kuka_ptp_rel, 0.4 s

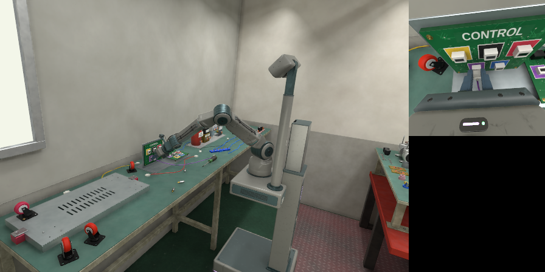R joints -59 49 -40 96 -39 1 -100, 694 296 63, 76 0 -65, 0 -100 0, 18. Torso joints 489. Base. Camera -299 1440 658, 46 -84 -28, -87 -49 6

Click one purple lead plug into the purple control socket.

PTP_REL {A1 0.52, A2 0.03, A3 0.50, A4 -0.33, A5 -0.18, A6 0.28, A7 -0.28}
GRIP(31.7)
SET_base({forward -0.6, left 0.0, turn_left 0.10})
